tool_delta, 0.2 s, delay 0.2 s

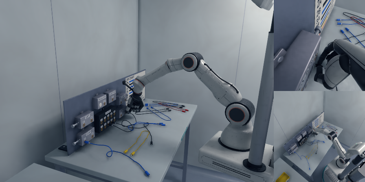R -68 578 1494, -46 88 -13, 36 32 88, 0, tips 23 54 154, 28 80 158, 9 64 89, -15 62 79, -31 60 72. Base. Camera 1471, 0 26 97, 100 -1 0

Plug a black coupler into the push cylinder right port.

R505497503500500499500t505516492i502481488m500500500r500500499l501500501 B500500500
